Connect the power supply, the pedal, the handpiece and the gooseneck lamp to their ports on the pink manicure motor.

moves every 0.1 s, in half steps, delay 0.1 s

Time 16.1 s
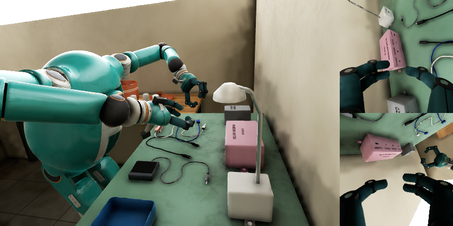C519 R506558410574534558459454579028t500475629i512520630m488520630e404512337 L522570475533564431453575547028t500525630i512480630m488480630e489519588

R539558522549560561500t500504500i500500501m500500501 L491536463550546480500t500496500i500500501m500500501
R537560521543560563500t500504499i500497499m500497499 L489534463549550483500t500496498i500504499m500504499
R534556520538558561500t500500501i500501500m500501500 L489532463549554483500t500500501i500499501m500499501
R532550514530548551500i500501500m500501500 L488532464548560486500i500499500m500499500
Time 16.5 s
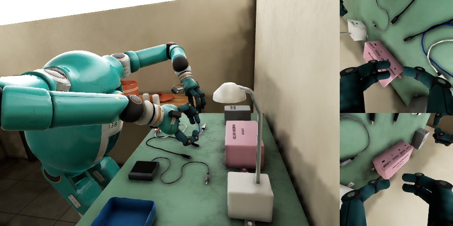C519 R514569414576550542513425565022t500479629i512518630m488518630e416519338 L520578469522581446482558580022t500521628i512482630m488482630e499518577

R533542510519538538500 L486530465547562488500t500501501
R531534504510524524500 L484530465545566489500e539486404
R528524501506512513500 L483532468545568491500
R522516497502506506500 L482534472543566496500
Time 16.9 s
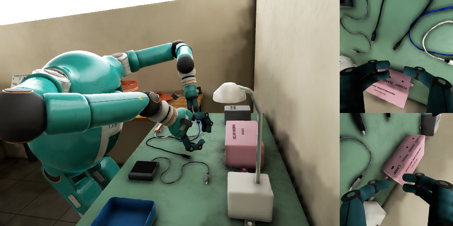C519 R520578415570564532546425547024t500479630i512520630m488520630e430526341 L516585462509595469529527592025t500521630i512480630m488480630e508516557

R516508497 L481536475540564501500
R508504499 L484538478535556503500
L491538480528544501500
R500500500 L499538484517528500500
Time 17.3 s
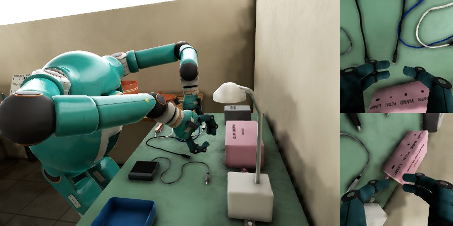C519 R523580415570565531548426546024t500479630i512520630m488520630e434527342 L512594457500600496570502572025t500521630i512480630m488480630e513519533

L504534486509514501500
L506524492
L504516494
L503508497
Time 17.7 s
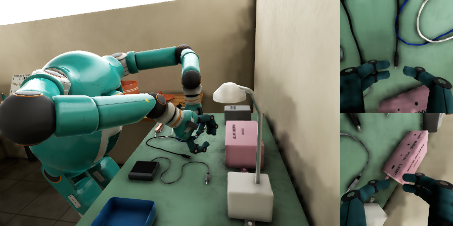C519 R523580415570565531548426546024t500479630i512520630m488520630e433527342 L513599455500600500574500567025t500521630i512480630m488480630e513522528

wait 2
Lt500499500i500501500m500501500
L498502501
L497506503
L495508504
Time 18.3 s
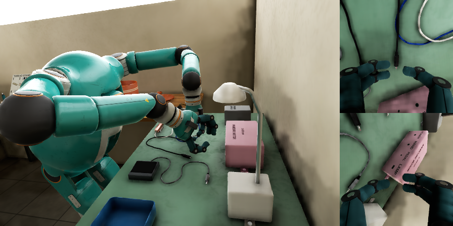C519 R523580415570565531548426546024t500479630i512520630m488520630e433527342 L513600455500600500574500567023t500521630i512481630m488481630e513523528

L496508506
L496508506
L496510506499498498500e499496503
L497510503
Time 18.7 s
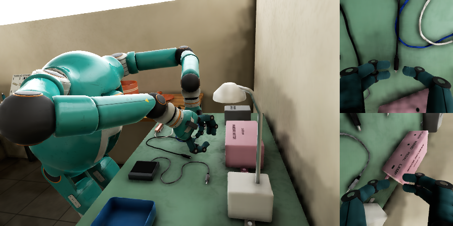C519 R523580415570565531548426546024t500479630i512520630m488520630e433527342 L512602457500600500573500568023t500521630i512481630m488481630e513523529

L497508503
L495510504
L497508503
L498510501
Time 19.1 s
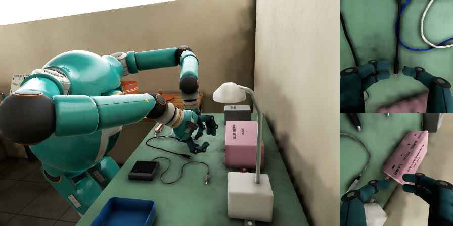C519 R523580415570565531548426546024t500479630i512520630m488520630e433527342 L511604457500600500573500568023t500521630i512481630m488481630e513523529

L500512500
L500512500
L500512500
L500512500
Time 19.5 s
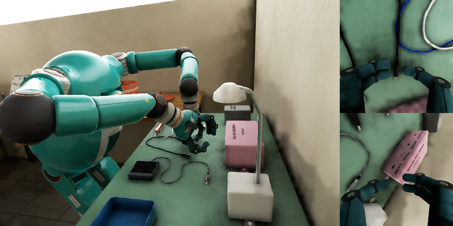C519 R523580415570565531548426546024t500479630i512520630m488520630e433527342 L511606457501600500573500568023t500521630i512481630m488481630e513525529

L500510500
L500510500
L500512500
L500512500
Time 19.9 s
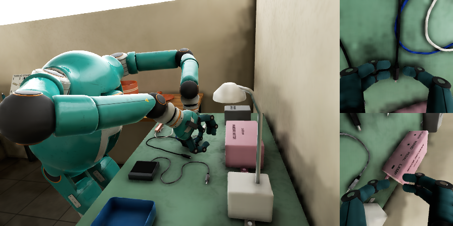C519 R523580415570564531548426546024t500479630i512520630m488520630e433527342 L511609457500600500573500568023t500521630i512481630m488481630e513526529

L500510500
L500500500
Li500499501
hold
hold
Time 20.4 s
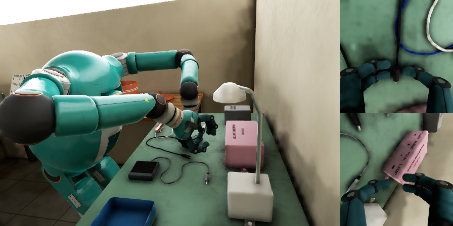C519 R523580415570565531548426546024t500479630i512520630m488520630e433527342 L511609457500600500573500568023t500520629i512481630m488481630e513527529

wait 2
Lt500495500i500504500m500505500
hold
L500502500i500505500m500505500
Lt500497500i500505500m500505500
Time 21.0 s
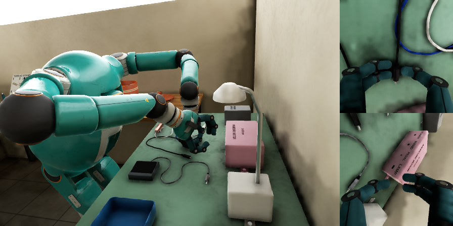C519 R523580415570564531548426546024t500479630i512520630m488520630e433527342 L511609457500600500573500568014t500516629i512484630m488485630e513527529

L500504500t500497500m500505500
Li500504500m500505500
Lt500499500i500504500m500500501
Lt500502500i500504501m500499500
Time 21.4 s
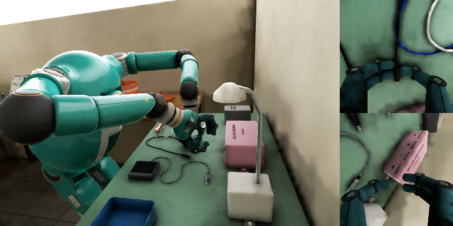C519 R523580415570564531548426546024t500479630i512520630m488520630e433527342 L511609457501600500573500568008t500514629i512489630m488489631e513527529

L501502502t500500499i500500501m500501500
Lt500495497i500502498m500505497
L501502502500502500500t500489494i500505496m500509495
Lt500488493i500508495m500510494
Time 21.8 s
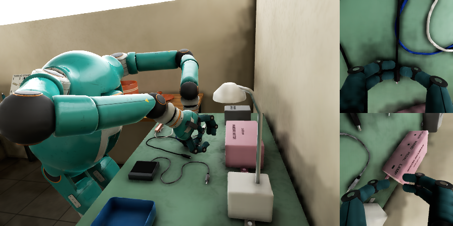C519 R523580415570565531548426546024t500479630i512520630m488520630e433527342 L511610457500600500574500568006t500513628i512490629m488490630e513527529

Lt500489494i500509496m500510495
hold
hold
L500496500t500487493i500511495m500512494
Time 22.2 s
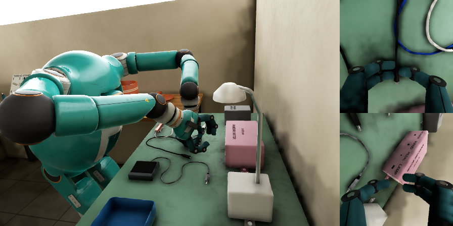C519 R523580415570564531548426546024t500479630i512520630m488520630e433527342 L511610457500600500574500567005t500512628i512491629m488490630e513527529

L500490500500498500500t500483489i500514492m500515491
R494504506496498506500 L504480501500494500500m500516491
R486510515490496514500 L510474505501488502500t500483488i500515491
R476516527485494524500 L521472512501476502500
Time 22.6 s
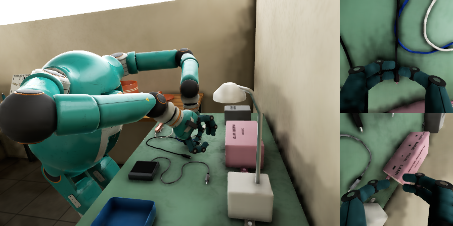C519 R522581416568567530550428548024t500479630i512520630m488520630e434527342 L511607458500600500572500570004t500511628i512491630m488490630e513526529

R465524540478492533500 L532472519501462502500
R456530549471488544500 L542474524501452502500
R449536556469486551500 L549478525501446504500
R448538558470484553500 L551486520501452504500
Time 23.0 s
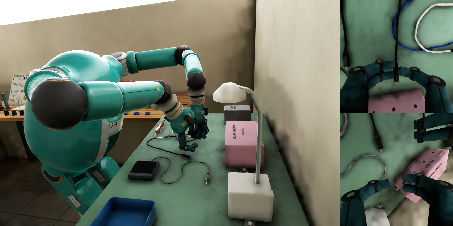C519 R512588426540590518563459565024t500479630i512520630m488520630e450523352 L520600462498600501543500590004t500511628i512491630m488490630e513523534

R449538556471484552500 L549492513501464502500e499492503
R456538545476486546500 L542498505500478500500
R468536535481488536500 L535500498500490500500
R483534519487492524500 L524506496
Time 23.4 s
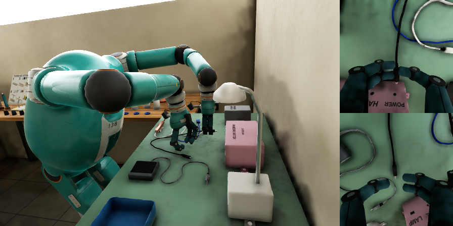C519 R501596435506600503563494577024t500479630i512520630m488520630e466524367 L530600464497600501526500597004t500511628i512491630m488490630e513522534

R494528508494496513500 L515502495
R500522500498498507500 L506502498
R503514497 L502500499
hold
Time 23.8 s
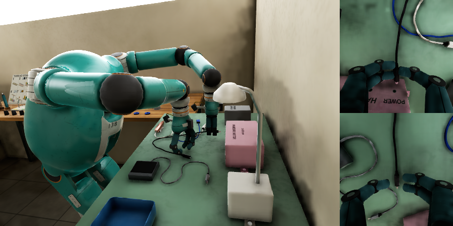C519 R501601436499600500562500579024t500479630i512520630m488520630e469527370 L532600463497600501526500597004t500511628i512491630m488490630e513523533

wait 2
L502500499
L506498498500504500500
L509498495501508497500
L509498495501508497500
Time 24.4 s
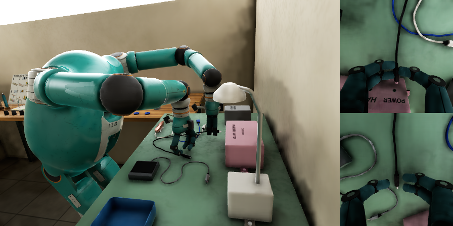C519 R501601436500600500562500579024t500479630i512520630m488520630e469527370 L532600463497600501528500596004t500511628i512491630m488490630e513523532

L509500495500506500500
L509500497
L510500499
L509500497
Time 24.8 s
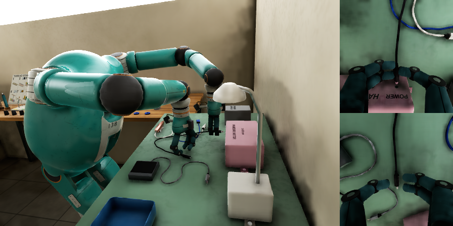C519 R501601436500600500562500579024t500479630i512520630m488520630e469527370 L535600462498600501531500595004t500511628i512491630m488490630e513524531

L509500497
L509500497
L510500499
L512500498
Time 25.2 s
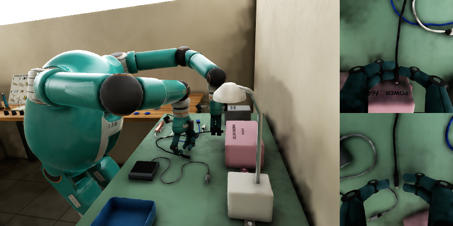C519 R501601436500600500562500579024t500479630i512520630m488520630e469527370 L537600461497600501531500595004t500511628i512491630m488490630e513524529

L514500497
L516500497
L518498496
L520498495
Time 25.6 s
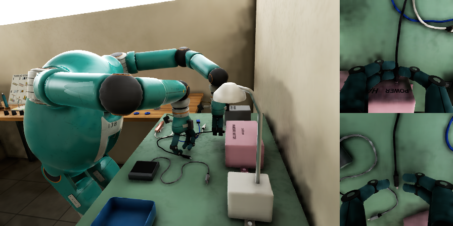C519 R501601436500600500562500579024t500479630i512520630m488520630e469527370 L538600461497600501531500595004t500511628i512491630m488490630e513525528

L524498496
L526500495
L526500495
L528496495
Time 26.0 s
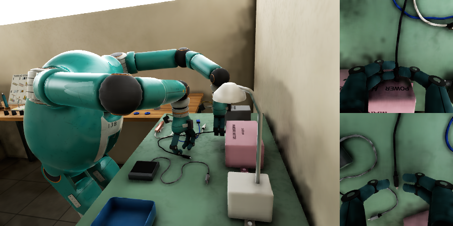C519 R501601436500600500562500579024t500479630i512520630m488520630e469527370 L539600460497600501531500595004t500511628i512491630m488491630e513525527

L530496494
hold
L504504499500500500500
hold
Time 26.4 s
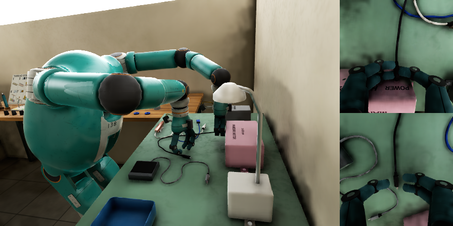C519 R500601436500600500562500579024t500479630i512520630m488520630e469527370 L540600460497600501532500595004t500512628i512491630m488491630e513526527

hold
hold
hold
hold
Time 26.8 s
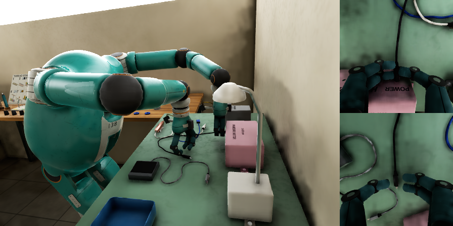C519 R501601436500600500562500579024t500479630i512520630m488520630e469527370 L539601460497600501532500595004t500511628i512491630m488491630e513526527

L502500499
L497500499
L496502499
hold
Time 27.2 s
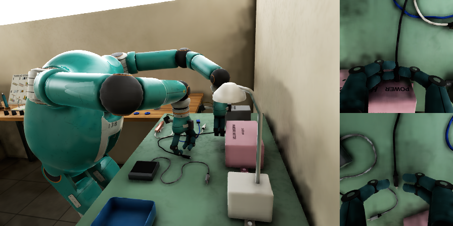C519 R501601436500600500562500579024t500479630i512520630m488520630e469527370 L539600460497600501531500595004t500512628i512491630m488491630e513525528

hold
Rt500502499i500499500m500499500
R499502498t500503499
R499504498500498500500t500501500
R499508496t500502499i500498499m500498499
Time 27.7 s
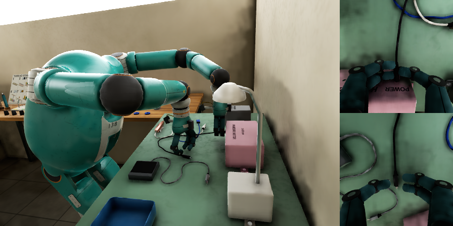C519 R501601436500600500561500579021t500481629i512519630m488519630e468527370 L539600460497600501531500595004t500511628i512491630m488491630e513525528

R501510497t500505497i500495498m500495498
R499512498t500500501i500500501m500500501
R500512500t500499501i500501501m500501501
R500510500
